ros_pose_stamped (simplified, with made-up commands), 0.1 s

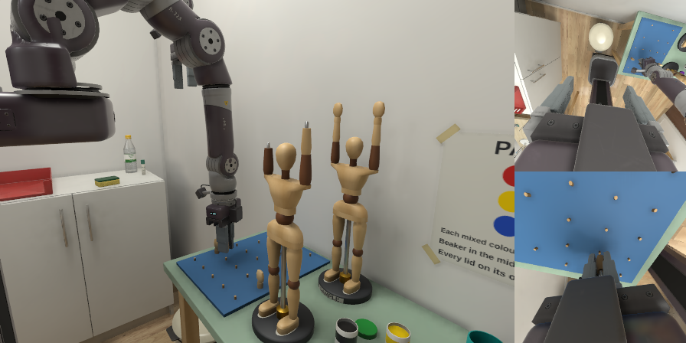R 373 -168 53, 1 0 -100, -91 -42 -1, 15. L 401 104 490, 0 0 -100, 0 -100 0, 94. Base. Camera 24 -757 400, 60 77 -21, 79 -61 0
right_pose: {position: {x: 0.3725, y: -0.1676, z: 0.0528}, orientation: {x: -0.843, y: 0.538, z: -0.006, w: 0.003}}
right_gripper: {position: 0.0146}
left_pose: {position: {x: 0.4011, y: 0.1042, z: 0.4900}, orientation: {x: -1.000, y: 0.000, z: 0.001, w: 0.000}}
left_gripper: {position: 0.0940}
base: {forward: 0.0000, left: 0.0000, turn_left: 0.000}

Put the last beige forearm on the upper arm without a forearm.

right_pose: {position: {x: 0.3697, y: -0.1909, z: 0.0984}, orientation: {x: -0.844, y: 0.537, z: -0.003, w: 0.002}}
right_gripper: {position: 0.0000}
left_pose: {position: {x: 0.4006, y: 0.1043, z: 0.4901}, orientation: {x: -1.000, y: 0.000, z: 0.001, w: 0.000}}
base: {forward: -0.0002, left: -0.0001, turn_left: 0.000}
